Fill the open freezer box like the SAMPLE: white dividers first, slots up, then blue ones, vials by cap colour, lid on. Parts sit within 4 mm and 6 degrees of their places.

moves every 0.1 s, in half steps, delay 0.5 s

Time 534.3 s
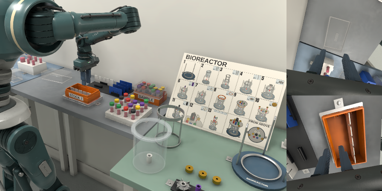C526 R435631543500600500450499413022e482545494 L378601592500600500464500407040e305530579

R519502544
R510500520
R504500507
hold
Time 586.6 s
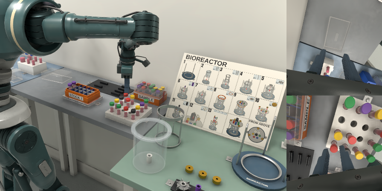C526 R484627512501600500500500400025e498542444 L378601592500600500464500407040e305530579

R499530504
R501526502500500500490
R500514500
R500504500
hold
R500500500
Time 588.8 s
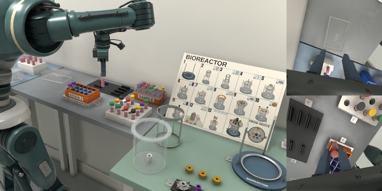C526 R450614529500600500515500401019e494535472 L378601592500600500464500407040e305530579

R465510517
R487518506
R498520501
R500516500500498500500
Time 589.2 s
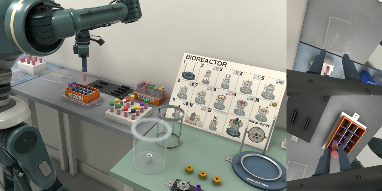C526 R427614540500600499524499403019e482535494 L378601592500600500464500407040e305530579

hold
R500502500
hold
hold
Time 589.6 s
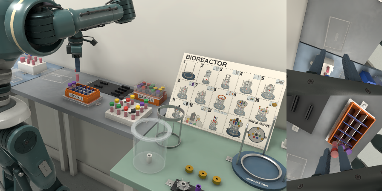C526 R422617542500600500526500403019e479537498 L378601592500600500464500407040e305530579

R502508501
R502516501
R500532500
R500544500502500501500
R500544500
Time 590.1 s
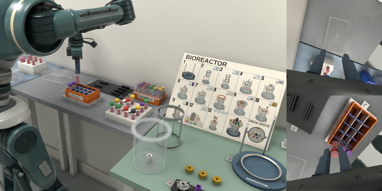C526 R422618542500600500526500404019e479538498 L378601592500600500464500407040e305530579

R502536499
R500524500
R500512500500500500510
R500504500500500500506
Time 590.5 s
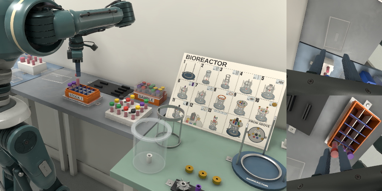C526 R422625542500600500526500404019e478542499 L378601592500600500464500407040e305530579

hold
hold
hold
R500492500
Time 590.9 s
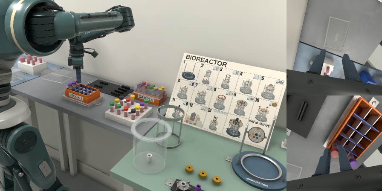C526 R422630542499600501526501404021e478545499 L378601592500600500464500407040e305530579

R505484496
R520478482500504500500e517474480
R539476463500506500500e534470459
R563482439500508500500e550478431
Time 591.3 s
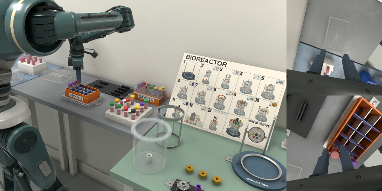C526 R422631542499600501526501404025e478545499 L378601592500600500464500407040e305530579

R580492420498510501500
R591498412498510501500
R593500412499510498500
R591500412499510498500
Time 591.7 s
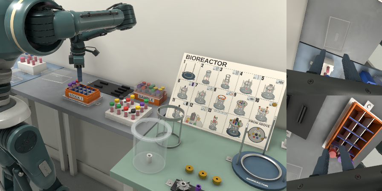C526 R427626538499600501524501403025e482541495 L378601592500600500464500407040e305530579

R589500413500512500500
R589500413500512500500
R591500412498510499500
R593502414498510499500
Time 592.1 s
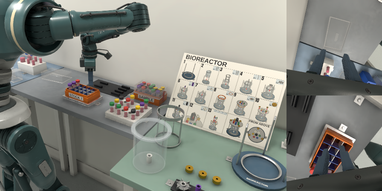C526 R446625520500600501517501401025e495539470 L378601592500600500464500407040e305530579

R591504414499510498500
R582506423499510498500
R568508436499510498500
R546506459
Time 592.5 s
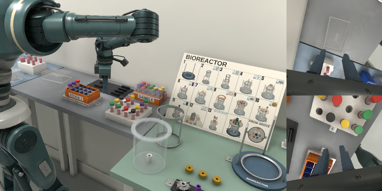C526 R466625501499600501509501400025e498541438 L378601592500600500464500407040e305530579

R525504478
R510502491498502501500
hold
hold
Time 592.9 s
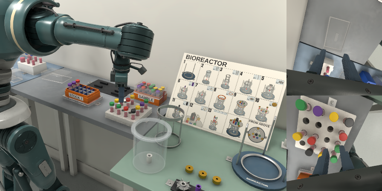C526 R483626484500600501501501400025e490546412 L378601592500600500464500407040e305530579

hold
R500512500
R499526498
R499530498
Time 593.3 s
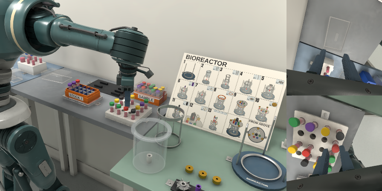C526 R487627480500600500500500400025e489547409 L378601592500600500464500407040e305530579

R499524498500500500490
R500514500
hold
hold
R500498500
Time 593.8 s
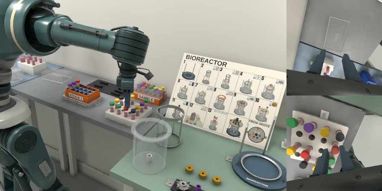C526 R486630480500600500500500400025e490547411 L378601592500600500464500407040e305530579

R500486500
R500468500
R500442500
R496424501
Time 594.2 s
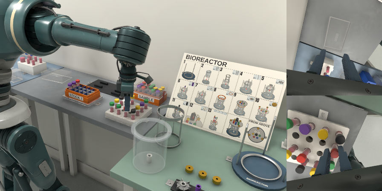C526 R487633480500600500500500400019e490547411 L378601592500600500464500407040e305530579

R481430512500498500500
R460448528499494498500
R433472549499490498500
R411490566500490500500
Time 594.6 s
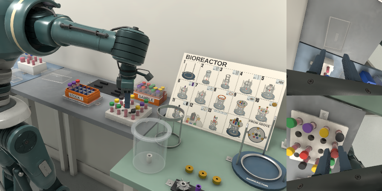C526 R487626480500600500500500400019e488547408 L378601592500600500464500407040e305530579

R398500572501488502500
R396500573501488502500
R397500575501488502500
R397500575501490502500e505482655
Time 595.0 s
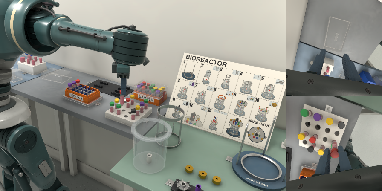C526 R478614486501600500504500400019e491545413 L378601592500600500464500407040e305530579

R397500575500490500500e485484661
R400500576500488500500e469490653
R401500573501488502500e458496638
R408500569501488502500
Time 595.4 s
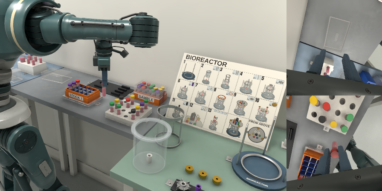C526 R456614503500600500513500401019e498541443 L378601592500600500464500407040e305530579

R428502553501490502500
R452506535502494499500
R477512520
R493518506
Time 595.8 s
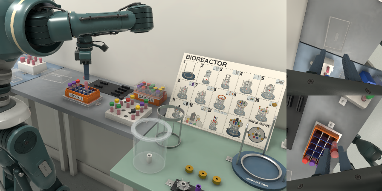C526 R433614519500600500521499402019e492539476 L378601592500600500464500407040e305530579

R501516502
R502512499
R500508500
hold
